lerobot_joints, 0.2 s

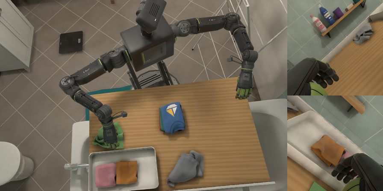R joints 112 85 -105 116 65 -71 53, 451 -419 968, 2 0 -100, 95 -31 2, 46, tips 15 16 125, 21 77 125, 4 77 126, -13 78 122, -28 80 109. L joints 51 77 -43 100 106 -45 -26, 520 335 984, 30 -23 -93, -74 56 -37, 46, tips 15 -16 124, 21 -77 125, 4 -77 125, -13 -77 122, -28 -79 110. Torso joints 360. Base. Camera 805 -252 2248, -38 6 -92, 41 90 -11
{"right_j1.pos": 112.1, "right_j2.pos": 85.4, "right_j3.pos": -104.5, "right_j4.pos": 116.5, "right_j5.pos": 65.4, "right_j6.pos": -71.2, "right_j7.pos": 52.6, "right_grip.pos": 48, "right_thumb_x.pos": 15.2, "right_thumb_y.pos": 16.3, "right_thumb_z.pos": 124.6, "right_index_x.pos": 21.0, "right_index_y.pos": 77.3, "right_index_z.pos": 125.2, "right_middle_x.pos": 4.2, "right_middle_y.pos": 77.2, "right_middle_z.pos": 125.5, "right_ring_x.pos": -12.7, "right_ring_y.pos": 77.9, "right_ring_z.pos": 122.0, "right_little_x.pos": -27.6, "right_little_y.pos": 79.8, "right_little_z.pos": 109.1, "left_j1.pos": 50.9, "left_j2.pos": 77.2, "left_j3.pos": -42.5, "left_j4.pos": 100.4, "left_j5.pos": 106.0, "left_j6.pos": -44.8, "left_j7.pos": -25.8, "left_grip.pos": 47, "left_thumb_x.pos": 15.2, "left_thumb_y.pos": -16.5, "left_thumb_z.pos": 124.1, "left_index_x.pos": 21.2, "left_index_y.pos": -76.6, "left_index_z.pos": 125.3, "left_middle_x.pos": 3.8, "left_middle_y.pos": -77.4, "left_middle_z.pos": 124.8, "left_ring_x.pos": -12.5, "left_ring_y.pos": -77.1, "left_ring_z.pos": 121.8, "left_little_x.pos": -27.9, "left_little_y.pos": -79.2, "left_little_z.pos": 109.6, "t1.pos": 359.6, "forward.pos": 0.0, "left.pos": 0.0, "turn_left.pos": 0.0}

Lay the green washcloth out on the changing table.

{"right_j1.pos": 110.3, "right_j2.pos": 90.6, "right_j3.pos": -104.9, "right_j4.pos": 123.1, "right_j5.pos": 61.6, "right_j6.pos": -69.3, "right_j7.pos": 54.3, "right_grip.pos": 48, "right_thumb_x.pos": 15.3, "right_thumb_y.pos": 16.1, "right_thumb_z.pos": 124.6, "right_index_x.pos": 21.0, "right_index_y.pos": 77.4, "right_index_z.pos": 125.2, "right_middle_x.pos": 4.2, "right_middle_y.pos": 77.2, "right_middle_z.pos": 125.5, "right_ring_x.pos": -12.7, "right_ring_y.pos": 78.0, "right_ring_z.pos": 122.0, "right_little_x.pos": -27.6, "right_little_y.pos": 80.0, "right_little_z.pos": 109.1, "left_j1.pos": 50.9, "left_j2.pos": 77.3, "left_j3.pos": -42.5, "left_j4.pos": 100.4, "left_j5.pos": 105.9, "left_j6.pos": -44.8, "left_j7.pos": -25.8, "left_grip.pos": 48, "left_thumb_x.pos": 15.2, "left_thumb_y.pos": -16.0, "left_thumb_z.pos": 124.2, "left_index_x.pos": 21.2, "left_index_y.pos": -77.3, "left_index_z.pos": 125.2, "left_middle_x.pos": 3.6, "left_middle_y.pos": -78.1, "left_middle_z.pos": 124.9, "left_ring_x.pos": -12.9, "left_ring_y.pos": -77.6, "left_ring_z.pos": 122.0, "left_little_x.pos": -27.9, "left_little_y.pos": -79.4, "left_little_z.pos": 109.6, "t1.pos": 359.6, "forward.pos": 0.0, "left.pos": 0.0, "turn_left.pos": 0.0}
